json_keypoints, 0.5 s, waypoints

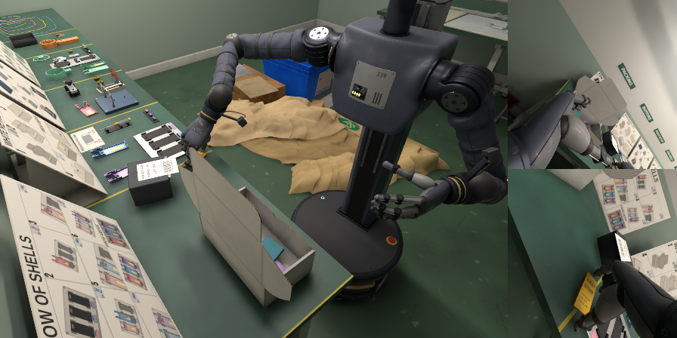R 543 -355 17, 12 -35 -93, 94 33 0, 64, tips 15 -7 124, 15 101 125, 6 43 74, -10 40 66, -22 39 60. L 428 220 204, 34 -94 9, -94 -34 4, 96, tips 15 12 123, 21 -106 124, 4 -106 125, -13 -107 122, -28 -104 102. Base. Camera 962 373 670, -52 -54 -66, -71 70 -2
{"right": {"points": [528.4, -313.1, 128.5, 503.0, -369.0, 17.2, 582.5, -341.4, 17.0], "thumb": [15.0, -7.2, 124.3], "index": [15.1, 100.7, 125.4], "middle": [6.1, 43.2, 74.0], "ring": [-10.3, 40.1, 66.1], "little": [-21.5, 38.6, 59.9]}, "left": {"points": [387.7, 332.1, 193.0, 373.8, 200.2, 205.7, 482.9, 239.2, 201.3], "thumb": [15.0, 12.0, 123.1], "index": [21.1, -105.6, 124.2], "middle": [4.0, -106.2, 125.3], "ring": [-12.6, -106.9, 121.5], "little": [-28.1, -104.4, 102.2]}, "base": [0.0, 0.0, 0.000]}

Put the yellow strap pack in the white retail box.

{"right": {"points": [528.6, -313.2, 125.5, 511.3, -366.4, 14.2, 574.9, -344.3, 14.1], "thumb": [15.1, 5.2, 124.5], "index": [15.1, 89.7, 125.6], "middle": [6.1, 43.2, 74.1], "ring": [-10.3, 40.1, 65.8], "little": [-21.1, 39.1, 59.5]}, "left": {"points": [387.6, 332.7, 193.3, 373.6, 200.7, 205.9, 482.8, 239.7, 201.6]}, "base": [-0.2, 0.0, 0.000]}
